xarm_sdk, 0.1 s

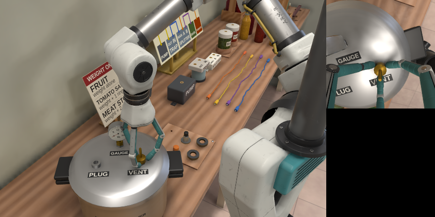R 326 110 223, 0 0 -100, -99 -13 0, 26, tips 0 -20 199, 16 9 199, -17 9 200. Camera -148 408 822, 62 -49 -61, -62 -78 0
arm.set_servo_cartesian([326.2, 110.2, 222.8, 180.0, 0.1, -82.6])
arm.set_gripper_position(127)
arm.move_thumb(0.0, -20.3, 198.5)
arm.move_index(16.3, 9.1, 198.7)
arm.move_middle(-17.3, 8.9, 199.5)

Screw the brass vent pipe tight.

arm.set_servo_cartesian([326.8, 109.8, 223.0, 180.2, -0.3, -46.1])
arm.set_gripper_position(140)
arm.move_thumb(0.0, -20.9, 198.4)
arm.move_index(17.6, 9.4, 198.7)
arm.move_middle(-18.7, 9.3, 199.5)
